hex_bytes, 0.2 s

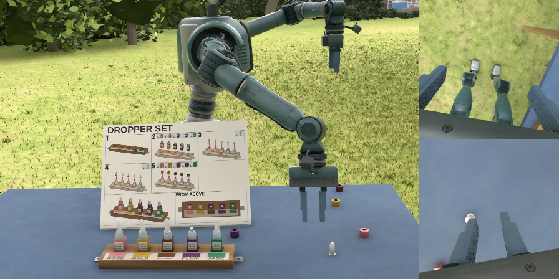R 225 514 1198, -2 97 -25, -100 0 8, 30. L 443 262 1974, 0 100 0, -8 0 -100, 110. Base. Camera 612, -1 25 97, 100 4 0

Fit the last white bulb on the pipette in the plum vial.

7C169D8E98588056D8B9B800800800800800800000800800800
